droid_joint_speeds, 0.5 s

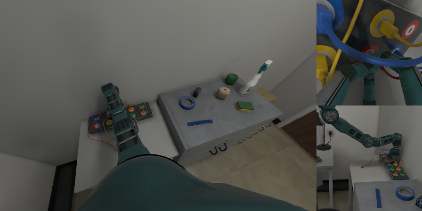R joints -16 48 52 -6 -102 -69, 615 215 71, 8 56 -83, 8 82 56, 10, tips 0 12 146, 12 7 152, -12 7 153. Torso joints 652. Base. Camera 102 -18 740, 59 -14 -79, -23 -97 0

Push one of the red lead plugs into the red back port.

[0.00, 0.00, 0.01, 0.00, 0.00, 0.00, 0.94, 0.000, -0.004, 0.002, 0.000, 0.000, 0.000, 0.000, 0.000, 0.000, 0.000, 0.000, 0.000, 0.000]
